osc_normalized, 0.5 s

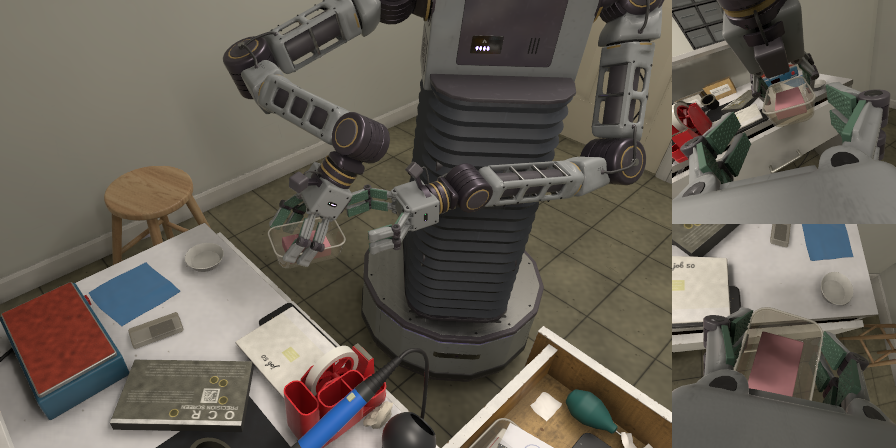R 561 -429 87, 23 -53 -82, -91 -41 1, 84. L 512 -305 96, 41 -90 -11, -91 -41 0, 104. Camera 1258 -292 707, -77 -6 -64, -8 100 0

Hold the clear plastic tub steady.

[0.000, 0.007, 0.000, 0.000, 0.000, 0.000, -0.44, 0.025, -0.087, -0.049, 0.000, 0.000, 0.000, -0.86]
